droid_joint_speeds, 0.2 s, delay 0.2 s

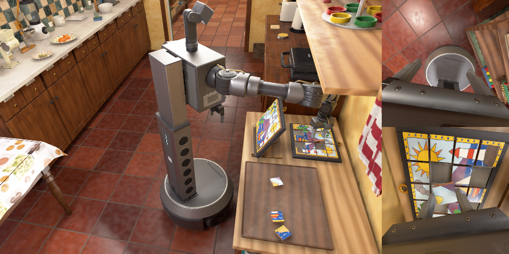R joints 87 56 -110 74 -68 5 47, 522 -529 788, 0 1 -100, -88 47 1, 49. L joints -10 5 -31 115 -2 -104 33, 295 116 643, 0 0 -100, 0 -100 0, 110. Torso joints 697. Base. Camera -652 -1136 1826, 39 68 -63, 83 -55 -7

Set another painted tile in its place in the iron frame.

[-0.07, -0.31, -0.03, -0.43, 0.02, 0.13, 0.42, 0.64, 0.00, 0.00, 0.00, 0.00, 0.00, 0.00, 0.00, 0.00, 0.000, 0.000, 0.000, 0.00]
